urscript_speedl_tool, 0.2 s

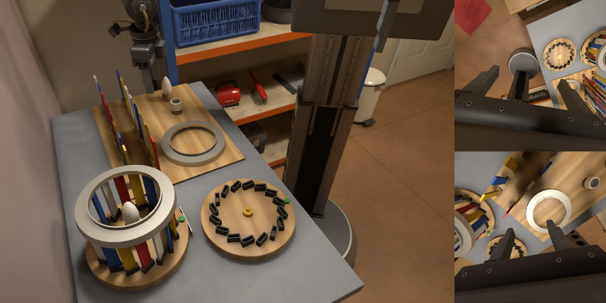R -200 470 780, 0 100 -1, 10 0 100, 60. L 288 214 460, 0 100 0, -99 0 14, 110. Base. Camera 759, 0 68 73, 100 0 0

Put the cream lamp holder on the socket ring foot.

speedl(in_tool([0.008, 0.182, 0.146, 0.01, 0.03, -1.69]), a=5) # right
rq_move(116) # right
speedl(in_tool([0.000, 0.000, 0.000, 0.00, 0.00, 0.00]), a=5) # left
rq_move(0) # left
set_base([0.000, 0.000, 0.00])
